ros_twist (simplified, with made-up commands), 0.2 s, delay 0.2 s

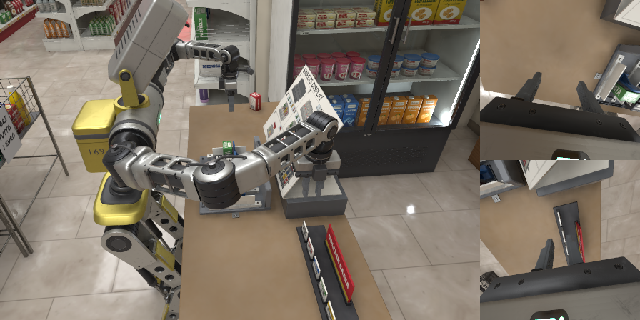R 528 -262 197, 0 0 -100, 100 0 0, 24. L 348 342 150, 0 0 -100, 0 -100 0, 70. Base. Camera 276 -941 844, 7 79 -61, 100 -9 -1

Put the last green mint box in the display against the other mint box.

right_twist: {linear: {x: -0.008, y: 0.001, z: -0.185}, angular: {x: 0.00, y: 0.00, z: 0.00}}
right_gripper: {position: 0.024}
left_twist: {linear: {x: 0.249, y: 0.027, z: -0.029}, angular: {x: 0.03, y: -0.02, z: -0.04}}
left_gripper: {position: 0.070}
cmd_vel: {linear: {x: 0.000, y: 0.000}, angular: {z: 0.00}}
